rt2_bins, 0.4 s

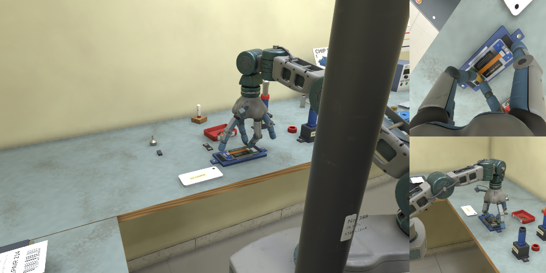R 518 -29 49, 0 0 -100, 100 10 0, 15, tips 0 -16 156, 99 0 155, 0 18 156, -98 0 155. Base. Camera -247 356 465, 87 -26 -42, -30 -95 -3

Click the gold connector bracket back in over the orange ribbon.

0 128 128 126 128 128 128 255 128 128 128 128 128 128 128 128 128 128 128 128 128 128 128
